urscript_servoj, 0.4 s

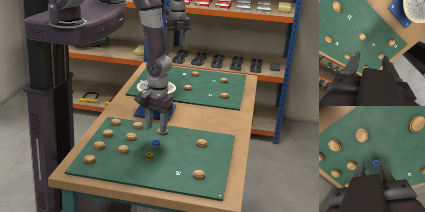R joints 13 51 36 80 1 13 -93, 430 -274 62, 0 1 -100, 98 -19 0, 43. L joints 6 15 41 112 1 11 -62, 345 216 198, 1 0 -100, -83 -56 -1, 67. Torso joints 911. Base. Camera 863 -1600 793, -28 86 -42, 95 32 4
servoj([0.2290, 0.8867, 0.6222, 1.4035, 0.0190, 0.2324, -1.6232]) # right
rq_move(138) # right
servoj([0.0985, 0.2639, 0.7163, 1.9553, 0.0106, 0.1966, -1.0838]) # left
rq_move(73) # left
set_torso([0.911])
set_base([0.000, 0.000, 0.0000])

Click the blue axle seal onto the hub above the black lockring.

servoj([0.2735, 0.9610, 0.5976, 1.3328, -0.0041, 0.2440, -1.8502]) # right
servoj([0.0982, 0.2640, 0.7163, 1.9553, 0.0075, 0.1968, -1.0804]) # left
set_base([0.000, 0.000, -0.0001])
